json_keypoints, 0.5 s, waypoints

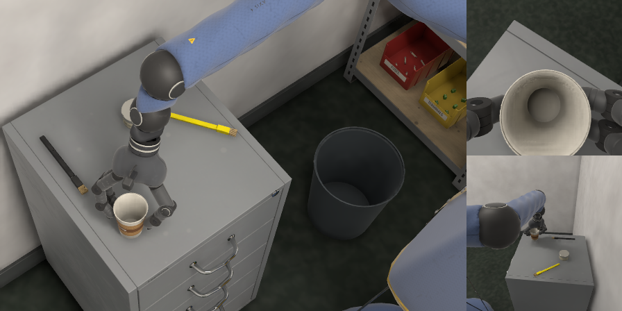R 599 435 65, -22 36 -91, 87 50 -1, 58, tips 0 -41 168, 15 39 168, -15 39 168. Camera -2 795 1540, 34 -36 -86, -63 -78 8
{"arm": {"points": [625.0, 391.9, 174.0, 565.4, 416.0, 65.5, 632.6, 454.9, 64.9], "thumb": [0.0, -41.3, 167.8], "index": [15.2, 39.3, 167.6], "middle": [-15.2, 38.5, 167.7]}}

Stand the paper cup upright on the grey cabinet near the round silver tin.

{"arm": {"points": [656.8, 338.2, 202.5, 598.3, 362.9, 94.0, 663.3, 400.5, 93.5], "thumb": [0.0, -39.7, 167.6], "index": [15.2, 37.8, 167.6], "middle": [-15.2, 37.9, 167.8]}}
